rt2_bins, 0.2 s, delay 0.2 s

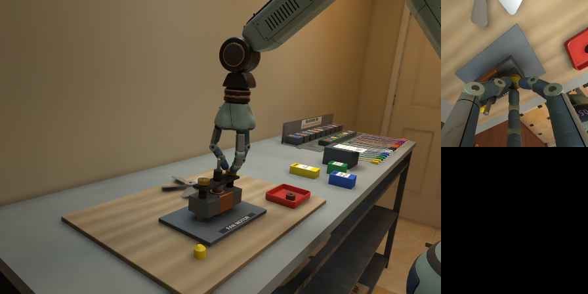R 469 93 133, 0 0 -100, -90 -43 0, 14, tips 0 -15 147, 12 9 147, -14 7 147. Base. Camera 44 697 353, 59 -77 -24, -78 -62 7

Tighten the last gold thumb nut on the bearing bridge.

0 128 128 129 128 128 214 229 128 128 128 129 126 128 128 129 128 128 128 128
